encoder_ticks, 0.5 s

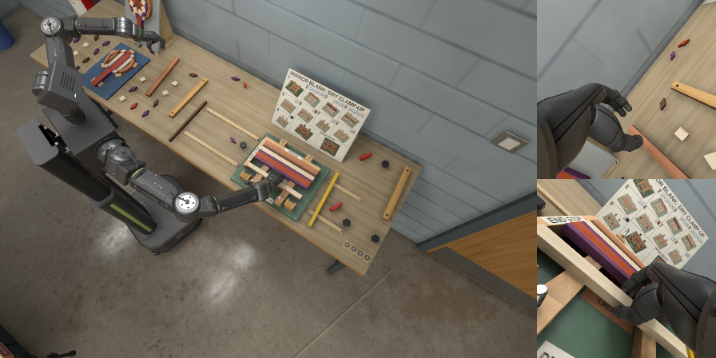R joints 56 77 -70 62 127 -38 -53, 537 -564 54, 17 5 -98, 95 25 17, 15, tips 13 26 104, 19 54 105, 5 54 105, -9 35 47, -18 35 43. L joints 123 67 -115 115 76 -65 51, 523 287 231, 0 0 -100, -100 0 0, 40, tips 13 -13 104, 20 -66 105, 5 -65 105, -9 -34 55, -18 -33 50. Torso joints 733. Base. Camera 158 -965 1355, 26 30 -92, 75 -66 0
2687,2926,1249,2758,3499,1611,1441,15,13,26,104,19,54,105,5,54,105,-9,35,47,-18,35,43,3450,2816,737,3353,2908,1309,2627,40,13,-13,104,20,-66,105,5,-65,105,-9,-34,55,-18,-33,50,733,0,0,2048

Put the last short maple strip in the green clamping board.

2685,2928,1248,2764,3498,1615,1444,22,14,23,104,20,57,105,5,57,105,-9,34,47,-18,35,43,3450,2815,737,3352,2908,1309,2627,40,13,-13,104,20,-66,105,5,-65,105,-9,-34,55,-18,-33,50,733,0,0,2048
